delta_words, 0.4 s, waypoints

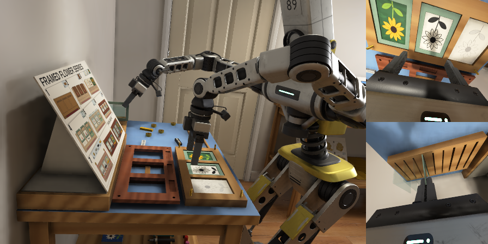R -227 291 1167, -57 82 -9, 16 0 -99, 2. L 63 332 785, -8 100 3, 12 3 -99, 92. Base. Camera 403, 3 28 96, 99 -10 0

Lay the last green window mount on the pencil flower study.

R right 86 up 19 tipaway 0 close 2 L left 35 up 41 away 30 tipaway 12 ccw 2 tipleft 1 open 3 B500500500
